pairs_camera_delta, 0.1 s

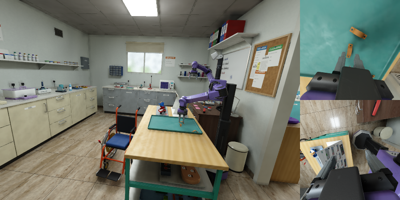R 648 -320 1884, -6 97 22, 100 7 -6, 94. L 320 210 1279, -5 97 23, 99 9 -14, 28. Base. Camera 523, 5 -97 -22

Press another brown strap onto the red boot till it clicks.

R: position x=+0 y=+0 z=+1 | L: position x=+0 y=+1 z=-1 rotation rx=-0.3 ry=-0.3 rz=-0.4 | base forward=+0 left=+0 turn_left=+0.0
